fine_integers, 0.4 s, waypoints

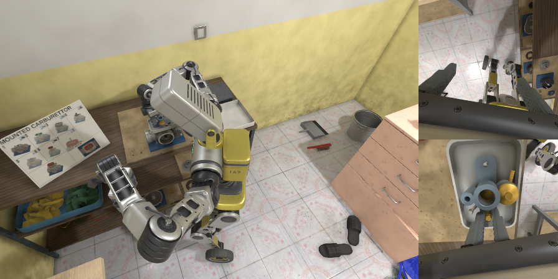R 373 -277 174, 0 -1 -100, -57 82 -1, 16. L 336 223 277, 0 0 -100, 0 -100 0, 110. Base. Camera 3 586 1057, 5 -64 -76, -100 -5 -1
37333,-27744,17384,-9373,29982,-95,1574,33649,22349,27661,31415,30,4,11000,0,0,0

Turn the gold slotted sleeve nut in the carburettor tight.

37331,-27747,17389,-8015,30376,-97,1573,33647,22321,27680,31419,29,13,11000,-8,1,-2
